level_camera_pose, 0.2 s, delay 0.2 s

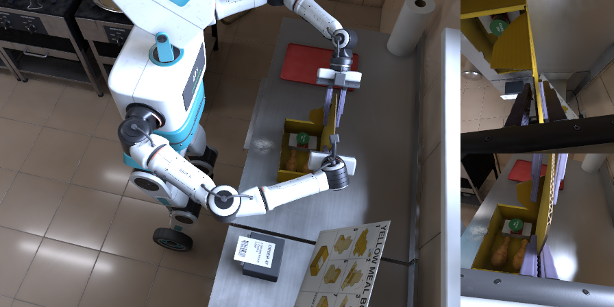R 285 1167 670, 12 70 71, 99 0 -17, 2. L 298 1123 746, -11 70 -71, 99 0 -16, 25. Base. Camera 2185, -2 87 49, 100 2 0
R571792418512570571599500483002 L575781437489570429599500484025 B500500500

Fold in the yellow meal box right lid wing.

R571792418511570571599501483000 L574781437489569429599500484000
